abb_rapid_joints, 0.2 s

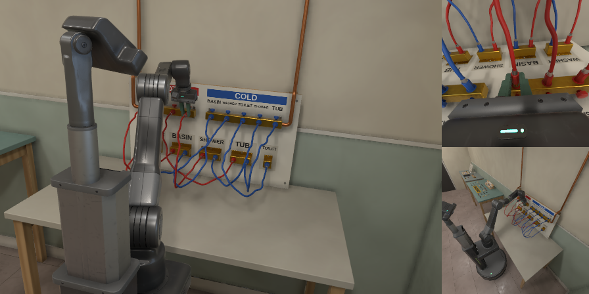R joints -15 43 36 -5 82 15, 750 104 1140, 34 1 -94, -1 100 0, 16. Torso joints 397. Base. Camera -701 -380 1531, 92 19 -34, 23 -97 6
MoveAbsJ [-15.4,42.8,36.3,-4.9,81.6,14.9], vmax, fine, tool0;
g_MoveTo 16.3;
Set_torso [396.7];
Set_base [0.0,0.0,0.0];

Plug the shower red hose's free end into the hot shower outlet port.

MoveAbsJ [-15.2,43.9,34.3,-4.8,82.4,14.7], vmax, fine, tool0;
g_MoveTo 0.3;
Set_base [0.1,0.0,0.0];
